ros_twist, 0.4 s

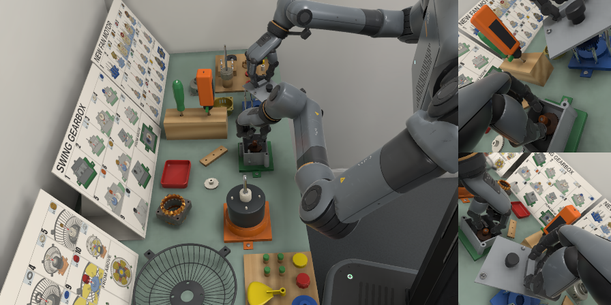R 504 -272 164, -3 4 -100, 80 60 0, 11, tips 16 30 123, 26 71 126, 6 44 120, -14 43 57. L 495 -112 73, 1 -1 -100, -94 33 -1, 9, tips 17 -29 124, 25 -64 125, 6 -44 75, -13 -41 67. Base. Camera 275 794 933, 22 -68 -70, -96 -26 -6

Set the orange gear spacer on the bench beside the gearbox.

right_twist: {linear: {x: 0.000, y: 0.000, z: 0.000}, angular: {x: 0.00, y: 0.00, z: 0.00}}
right_gripper: {position: 0.000}
right_thumb: {thumb_x: 0.000, thumb_y: 0.000, thumb_z: 0.000}
right_index: {index_x: 0.000, index_y: 0.000, index_z: 0.000}
right_middle: {middle_x: 0.000, middle_y: 0.000, middle_z: 0.000}
right_ring: {ring_x: 0.000, ring_y: 0.000, ring_z: 0.000}
left_twist: {linear: {x: 0.001, y: -0.001, z: -0.020}, angular: {x: 0.00, y: 0.00, z: 0.00}}
left_gripper: {position: 0.009}
left_thumb: {thumb_x: 0.000, thumb_y: 0.000, thumb_z: 0.000}
left_index: {index_x: 0.000, index_y: 0.000, index_z: 0.000}
left_middle: {middle_x: 0.000, middle_y: 0.000, middle_z: 0.000}
left_ring: {ring_x: 0.000, ring_y: 0.000, ring_z: 0.000}
cmd_vel: {linear: {x: 0.000, y: 0.000}, angular: {z: 0.000}}
